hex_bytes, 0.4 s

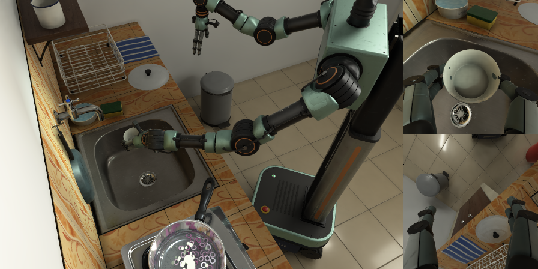R 5 880 1330, 0 100 0, -34 0 -94, 126, tips 0 -75 146, 12 74 147, -12 74 147. L -279 1028 851, -53 64 56, 73 0 69, 76, tips 0 49 146, 12 -46 147, -12 -44 147. Camera 1866, 0 76 65, 100 0 0

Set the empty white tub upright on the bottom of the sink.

8027FD9D08008008000008008008008008008008008008006A47FD927800800800838800800800800800800800800800
